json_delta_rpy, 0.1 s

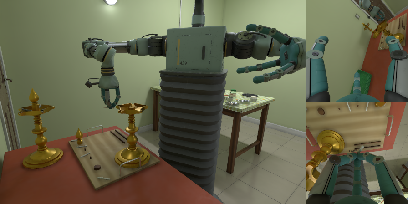R 320 -333 227, -7 -2 -100, -91 -40 7, 1, tips 0 -8 145, 7 6 145, -7 5 145. L 411 224 452, 25 -96 -10, -88 -18 -43, 142, tips 0 82 147, 71 -41 147, -71 -41 147. Base. Camera 974 185 459, -88 -40 -25, -41 91 1

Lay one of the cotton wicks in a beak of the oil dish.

{"right": {"position": {"x": 6.8, "y": 17.2, "z": 14.4}, "rotation": {"roll": -0.6, "pitch": 0.3, "yaw": -1.9}, "grip": 0.00}, "left": {"position": {"x": 0.3, "y": 0.3, "z": -0.1}}}
